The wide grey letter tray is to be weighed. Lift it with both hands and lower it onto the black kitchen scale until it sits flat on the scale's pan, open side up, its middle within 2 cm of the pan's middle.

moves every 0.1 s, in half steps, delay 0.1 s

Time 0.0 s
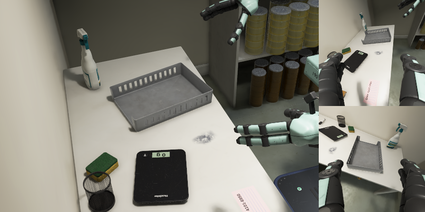C538 R546668588421555471454479586152t500408677i515590678m485590678e648555600 L560663436444546569581513557152t500592677i515409678m485409678e655566410

hold
R496502501t500504500i500497500m500497500 L494502509500496498500t500496500i500504500m500504500
R491504505502502498500t500507500i500493500m500493500 L486504522501492496500t500493500i500508500m500508500
R481508507503504494500t500510500i500490500m500490500 L473510544504486490500t500490500i500510500m500510500
R472514510505506493500t500510500i500490500m500490500 L457514566506478487500t500490500i500510500m500510500
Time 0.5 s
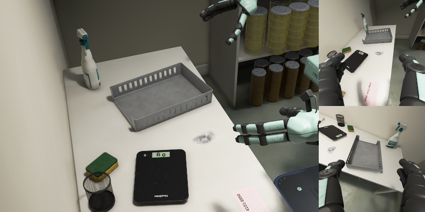C538 R544668589422556472454478586148t500414677i515584679m485584679e647555601 L558664439443547567579511560148t500586677i515416678m485416678e655566411

R468518513505506493500t500509499i500490499m500490499 L449518581506474485500t500491500i500510500m500510500
R465520517505508493500t500507499i500490499m500490499 L445518589504472485500t500493500i500510500m500510500
R463518516505508493500t500506500i500490500m500490500 L443520588504470485500t500494500i500510500m500510500
R463518516507508491500t500506500i500490500m500490500 L443520588505472483500t500494500i500511500m500511500
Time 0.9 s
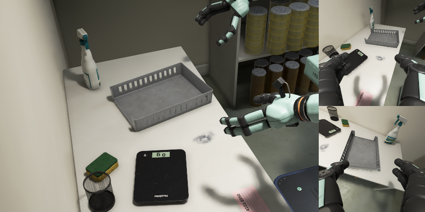C538 R537672592424561478457478588123t500425676i515571678m485571678e642557603 L547668456436551558567499574123t500575677i515429678m485429678e649565418

R463520516507508491500t500507500i500489500m500489500 L443522588505472483500t500493500i500511500m500511500
R463520514507506493500t500508500i500489500m500489500 L443520588504472485500t500493500i500511500m500511500
R463520514505506493500t500508500i500489500m500489500 L443522588504472486500t500492500i500511500m500511500
R463522516505508493500t500508500i500489500m500489500 L442522588504472486500t500492500i500511500m500511500
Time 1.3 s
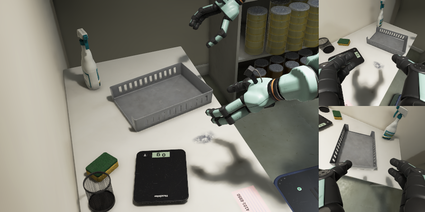C538 R529677595427566485460476588101t500434677i515558678m485558678e635560605 L535673474433557547550488586102t500567677i515442678m485442678e639565430

R461522516505508493500t500508500i500488500m500488500 L440524588504474485500t500491500i500511500m500511500
R461524514507506493500t500509500i500488500m500488500 L440524586504474485500t500491500i500512500m500512500
R462524512507506493500t500509500i500488500m500488500 L440526584504472486500t500491500i500512500m500512500
R464526512505508493500t500509500i500489500m500489500 L440528586506472487500t500491500i500512500m500512500
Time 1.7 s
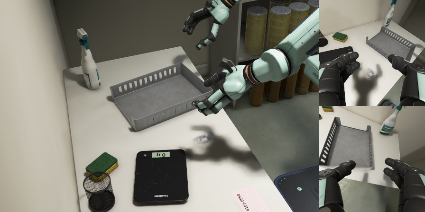C538 R521682598430571491463474589077t500444677i515544678m485544678e626563606 L522679492432563537532480593077t500556677i515456678m485456678e629568448

R461528516505508493500t500509500i500490500m500490500 L438530585506472487500t500491500i500510500m500510500
R459530514507508493500t500510500i500495500m500495500e443514467 L437534581504472486500t500490500i500505500m500505500
R460534512507508493500t500511500i500496500m500496500e438516456 L437536579504472485500t500489500i500504500m500504500
R460538510507508493500t500511500e435518451 L437540577506472485500t500489500
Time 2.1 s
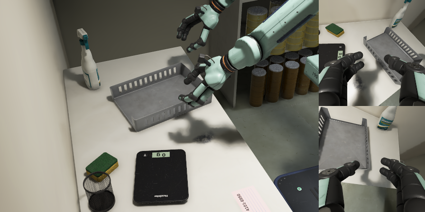C538 R513689601434575498466473590055t500456677i515534678m485534678e615566602 L509686510433570526510474596055t500544677i515467678m485467678e620576470

R460542508507508491500t500502500i500497500m500497500e433524449 L438546569506470485500t500498499e449574555
R461544506507508491500t500509498i500491498m500491498e434526445 L442552562504470485500t500494498i500506498m500506498e442584531
R467546501507506493500t500503500i500499500m500499500e436530445 L440558549504468485500t500496500i500500499m500500499e436596518
R472546498505506493500t500504500i500499500m500499500e442530446 L446562534506470485500t500495499i500502499m500502499e443596513
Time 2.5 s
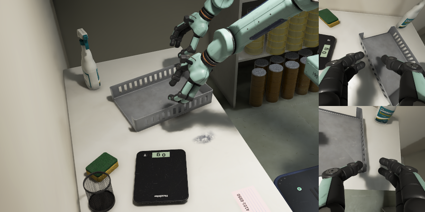C538 R505698603439579505469470590039t500466676i515528677m485528677e601571593 L498696523438577516488471595042t500536676i515471677m485471677e610590481

R478540499505506495500t500500501i500504501m500504501 L465550517506478489500t500492498i500505499m500505499e463570506
R486524496505504497500 L483530503503486494500t500499500i500498501m500498501e478544501
R494514497 L492516499502492498500
L496508499
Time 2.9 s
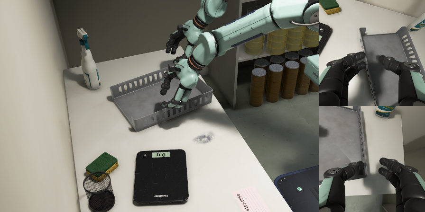C538 R500705602442581509471469590041t500467677i515530678m485530678e592577584 L492705526442581509472469591037t500531675i515471677m485471677e601606482

Lt500502501
R500498498
hold
hold
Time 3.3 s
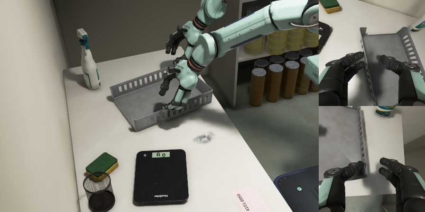C538 R500706602442581509471469590042t500467677i515531678m485531678e591577583 L491706526442581509471469591042t500533677i515469678m485469678e600607482

R496510497t500502500i500498500m500498500 L496508497t500498500i500502500m500502500
R493520493t500505500i500495500m500495500 L491518493t500495500i500505500m500505500
R487530492t500505500e473524478 L487532490t500495500i500505500m500505500
R485536492t500505500i500495500m500495500e468528471 L485536490t500495500i500505500m500505500
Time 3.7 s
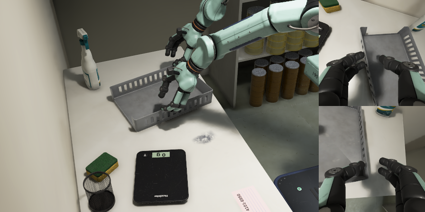C538 R499709602442581509471469591036t500470677i515528678m485528678e589579582 L490709525442581509471469591036t500530677i515472678m485472678e600609482

R485538490t500505500i500495500m500495500e466532470 L485540492t500495500i500505500m500505500
R487540492t500505500i500495500m500495500e469532477 L485538492t500495500i500505500m500505500
R487536492t500505500i500495500m500495500e473530481 L489538492t500495500i500505500m500505500
R489532494t500505500i500495500m500495500e476528486 L489532492t500495500i500505500m500505500
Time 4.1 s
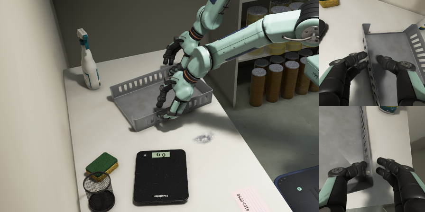C538 R496717600442581509471469590024t500476677i515522678m485522678e582585576 L487717524442581509471469591024t500524677i515477678m485477678e597616482

R492524497t500505500i500495500m500495500e483520489 L493524495t500495500i500505500m500505500
R494516499t500505500i500495500m500495500 L494514497t500495500i500505500m500505500
Rt500502500i500495500m500495500 L498506500t500495500i500505500m500505500
Rt500499500i500495500m500495500 Lt500495500i500505500m500505500
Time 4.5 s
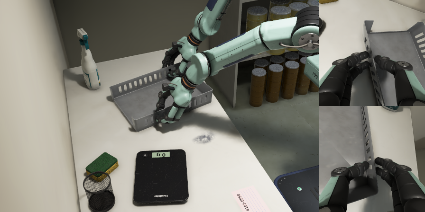C538 R494722599442581509471469590012t500482677i515516678m485516678e578590574 L485722523442581509471469591012t500518677i515483678m485483678e595621482

Ri500495500m500495500 Lt500495500i500505500m500505500
Ri500495500m500495500 Lt500495500i500506500m500505500
R500500498i500495500m500495500 Lt500495500i500506500m500505500
Rt500501500i500499500m500499500 Lt500499499i500502499m500501499
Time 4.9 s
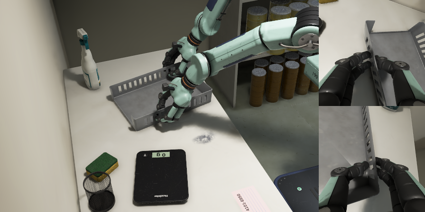C538 R494722599442581509471469590007t500480677i515510678m485510678e578590574 L485722523442581509471469591002t500513677i515488679m485488679e595621482

Rt500506498i500497498m500497498 Lt500493497i500506497m500505498
Rt500511496i500493497m500494497 Lt500488494i500510495m500509496
Rt500515494i500489495m500490495 Lt500484492i500513494m500512494
Lm500512495
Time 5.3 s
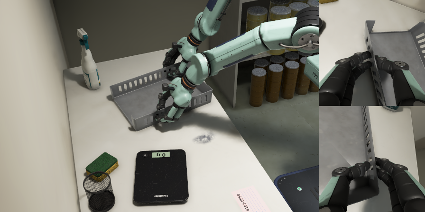C538 R494722599442581509471469590000t500486675i515508677m485507677e578590574 L485722523442581509471469591000t500511676i515489678m485490678e595621482

Rt500512495i500489495m500490496 Lt500485493m500512495
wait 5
R500496498 L502496500
hold
hold
hold
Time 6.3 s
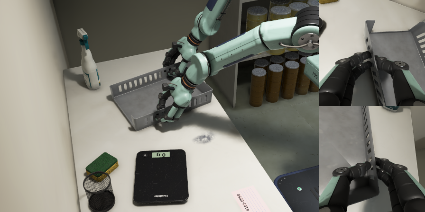C538 R494722599442581509471469590000t500486675i515508677m485507677e578590574 L485722522442581509471469591000t500511676i515489678m485489678e595621482

R500494500 L500492502
R500484500 L502484500
R502468498e515478496 L504468499
R505456495500498500500e524468500 L507456495500498500500
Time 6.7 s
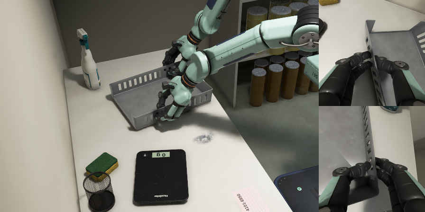C538 R494718599442581509471469590000t500486675i515508677m485507677e580588574 L486719523442581509471469591000t500511676i515489678m485490678e596619481

R506444485500496500500e535460508 L519442485500496500500
R508440477500494500500 L530440476500494500500
R510456473500494500500 L531454472500494500500
R510478477500494500500 L526478478500494498500
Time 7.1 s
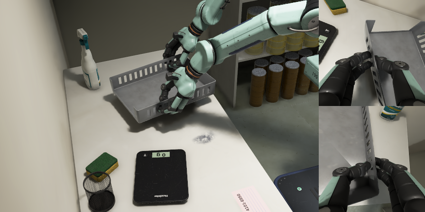C538 R496708595441581507468469590000t500486675i515508677m485507677e586581576 L490708519441581507468469590000t500511676i515489678m485489678e599609480

R504496488 L514496488
R501500496500498500500 L505500497
hold
L500498500502500500500
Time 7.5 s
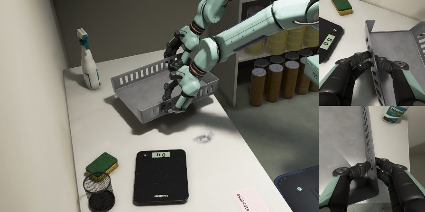C538 R497707593441581505466469589000t500486675i515508677m485507677e588579576 L492707516442581505466469589000t500511676i515489678m485489678e601604480

hold
hold
R504498488500496500500 L514500488500498500500
R508498473500492500500 L529500472500492500500
R514498452502488500500 L548496453500486500500
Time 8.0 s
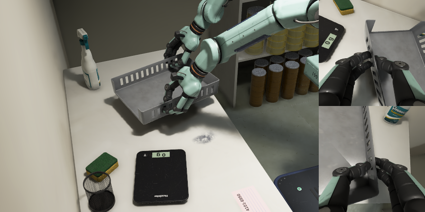C538 R497707592441581504464469588000t500486675i515508677m485507677e588579576 L494707515442581505464469588000t500511676i515489678m485490678e602603480

R514498435502482500500 L565496437500482500500e546442532
R513498421500478498500 L571498424502480500500e552442541
R508498414500476500500 L571498420500478500500
R503498405500476500500 L568498416500474498500
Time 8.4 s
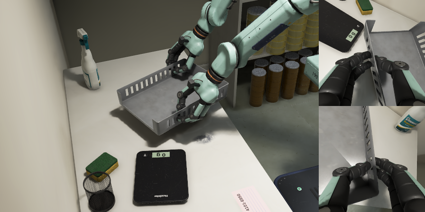C538 R500707577441581496452469582000t500486675i515508677m485507677e589577572 L507707501441581497453468582000t500511676i515489678m485489678e611592486

R496498398500474498500e498500488 L565498411500472498500
R486496395500472498500e494506499 L558498412500472498500
R480498396500474500500e488512502 L550498417498474500500
R474498395500474500500 L539498417498474500500
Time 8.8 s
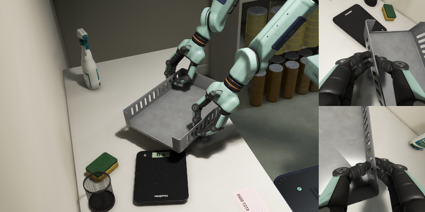C538 R498707555444581486437469571000t500486675i515508677m485507677e589577568 L520707482443581486437469571000t500511676i515489678m485489678e619585493

R468498396500474500500 L531498420500474498500
R463498399500476500500 L520498426500476498500
R461500403500476500500 L513500429500478500500
R456498406498478500500 L506502434500478500500
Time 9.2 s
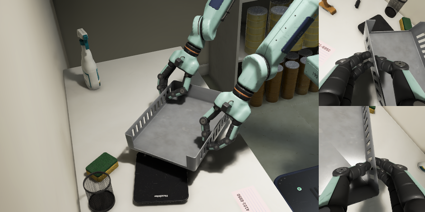C538 R491707533448582476425469559000t500486675i515508677m485507677e584583571 L526706465447582476425469559000t500511676i515489678m485489678e621583493

R452498407498478502500 L500500437500478500500
R448498407498478502500e454570507 L494500436500478500500
R446500404500480500500e455576493 L492502438500480500500
R444502406500480500500e452586484 L487504441500480500500e474508457
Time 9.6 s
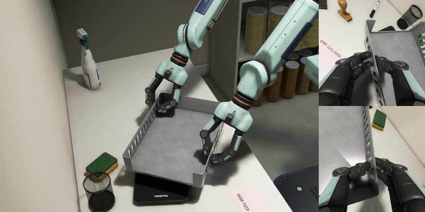C538 R481707513453582468416470546000t500486675i515508677m485507677e574597577 L526707451452582468417469546000t500511676i515489678m485489678e618584489

R439506409500480502500 L481506442500480500500
R443508414498482502500 L478508446500482500500
R445510423500484502500 L479510454500486500500
R451512436500486502500 L479512464500488500500e475520466
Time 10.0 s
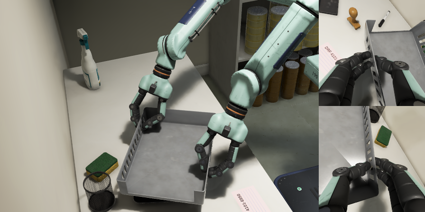C538 R469709494458582462411471534000t500486675i515508677m485507677e564616572 L522709439458582462411470534000t500511676i515489678m485490678e613587480

R460516447500490502500 L480516471500490500500e477522468
R470522461500492502500 L483522477500492502500
R478526472 L490526484500494502500
R486526486498498502500 L493524493
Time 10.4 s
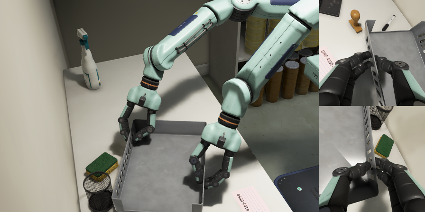C538 R461713484462583459408471526000t500486675i515508677m485507677e560633561 L518713433461582458409470527000t500511676i515489678m485490678e608592474

R495520493 L499520496
R498512498e499514504 L500510500
Re499508504
R500500500502500502500 L500500500
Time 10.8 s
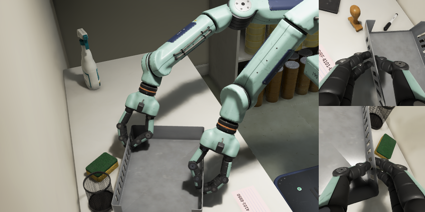C538 R460717482462582458408470526000t500486675i515508677m485507677e560640558 L518717432461582458408470526000t500511676i515489678m485490678e605596475

L500500500
hold
hold
Rt500509496i500493497m500492496 L500498500500500500500t500489495i500509496m500509496
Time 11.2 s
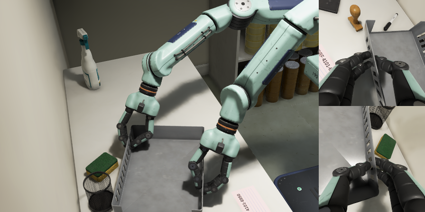C538 R460717482461582458408470526000t500486675i515508677m485507677e560640558 L518717432461582458408470526000t500511676i515489678m485490678e605596475

R500498502t500503499i500498499m500497499 L500496500t500496499i500503499m500503499
Rt500499500i500501500m500501500 Lt500501500i500499500m500499500
hold
R500498500t500499500m500501500 Li500499500m500499500
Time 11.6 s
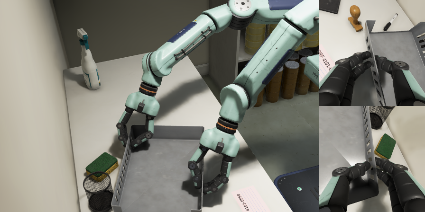C538 R460717482461582458408470526002t500485676i515509677m485508677e560640558 L518717432461582458408470526002t500513677i515488678m485488678e605596475

Ri500501500m500501500 Lt500500499
R502492502t500497500i500503500m500503500 L501492504t500503500i500497500m500497500
R501484506t500492500i500510500m500509500 L501484506t500507500i500493500m500494500
R502468512t500488500i500513500m500514500 L504468513t500510500i500491500m500491500
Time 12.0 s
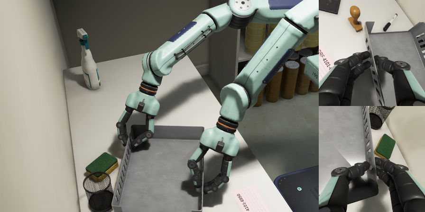C538 R460716482461582458408469526006t500482676i515511677m485511677e560639558 L518716433461582458408470526006t500515676i515485678m485486678e605595475

R505454519t500487501i500514501m500515501 L505454517t500511500i500489500m500489500
R510440526t500488501i500513501m500514501 L509440522t500511500i500489500m500488500
R514432528t500489500i500513500m500513500 L515434523t500511500i500489500m500488500
R517430531t500489500i500512500m500512500 L521432524t500511500i500489500m500488500
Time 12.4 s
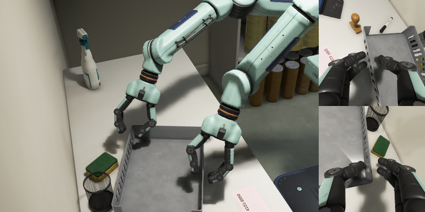C538 R461705487460582458409469526038t500467676i515528678m485528678e560632564 L519705436461582458409469526033t500528677i515473678m485473678e610588474

R521432534t500489500i500512500m500512500 L525432522t500511500i500489500m500489500e542450480
R527436535t500488500i500512500m500512500 L531436521t500511500i500488500m500489500
R531442531t500488500i500512500m500512500 L534444516t500511500i500488500m500489500
R526458524t500488500i500512500m500512500 L531460511t500512500i500488500m500488500
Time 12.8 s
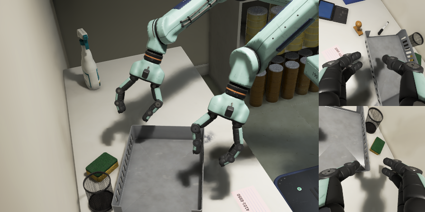C538 R466691494460582458409469526067t500453676i515542678m485542678e564620573 L525691441460582458409469526060t500542677i515459678m485460678e619578471

R520474517t500489500i500512500m500512500 L521474507t500512500i500488500m500488500
R509490507t500489500i500511500m500512500 L510488502t500512500i500489500m500488500
Rt500492500i500509500m500509500 Lt500511500i500489500m500489500
Rt500496500
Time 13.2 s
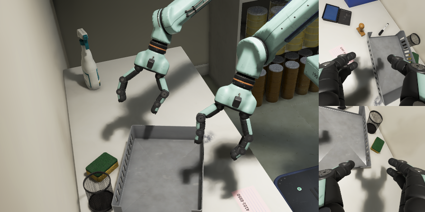C538 R469686497461582458409469526095t500439676i515556678m485557678e566613579 L529686442461582458409469526089t500557677i515445679m485445679e625572471

R500500500t500499500
Rt500501500
hold
Rt500501500
L500502500
hold
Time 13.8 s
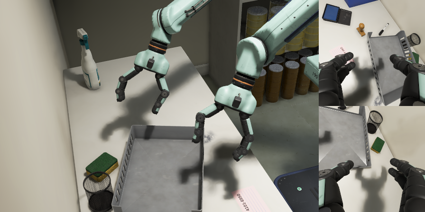C538 R469686497461582458408469526100t500438676i515560678m485560678e566613579 L529686442461582458408470526100t500562677i515439679m485440679e625572471

hold
hold
hold
hold
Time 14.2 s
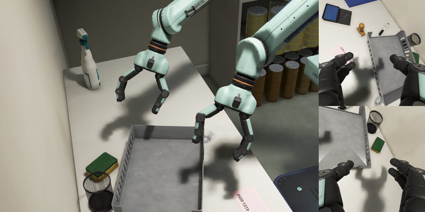C538 R469686497461582458408469526100t500438676i515560678m485560678e566613579 L529687442461582458408470526100t500562677i515439679m485440679e624573471

hold
hold
hold
hold
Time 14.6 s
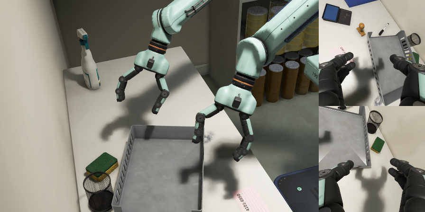C538 R469686497461582458408469526100t500438676i515560678m485560678e566613579 L529687442461582458408470526100t500562677i515439679m485440679e624573471

done
